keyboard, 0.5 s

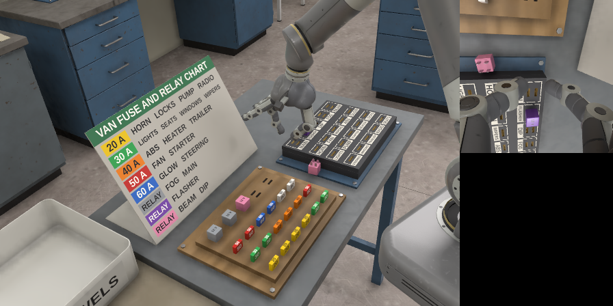R 97 699 1063, -13 99 11, -81 -17 56, 20, tips 0 -22 176, 30 121 160, 0 21 178, -30 121 160. Camera 799, -5 58 81, 100 9 0

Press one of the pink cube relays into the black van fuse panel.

> d38 f32 s28 i11 q1 l10 z18 index 0 -1 0 ring 0 -1 0
